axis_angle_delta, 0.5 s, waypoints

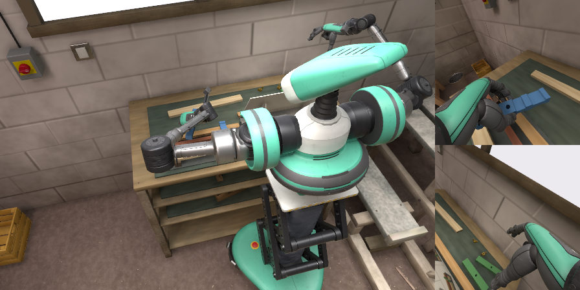R 546 -270 351, 15 27 -95, 89 38 25, 96, tips 15 -12 123, 24 105 124, 6 106 125, -10 40 66, -21 39 60. L 422 369 143, 40 -16 -90, -35 -94 2, 23, tips 15 -28 124, 24 -66 125, 6 -66 125, -10 -43 56, -22 -42 51. Base. Camera -578 442 1141, 64 -12 -76, -23 -97 -4

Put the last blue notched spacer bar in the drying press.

right position: 0.0 0.0 0.0; thumb: 0.0 0.0 0.0; index: -0.1 0.0 0.0; ring: 0.0 0.0 0.0; little: 0.0 0.0 0.0
left position: -5.5 9.5 0.1; rotation: 0.03 0.00 1.00 19.1; gripper: 0.9; thumb: 0.4 -3.2 -1.3; index: -0.3 1.7 -0.6; middle: -0.1 1.5 -0.6; ring: 0.0 0.0 0.0; little: 0.0 0.0 0.0
base: 0.0 0.0 0.0
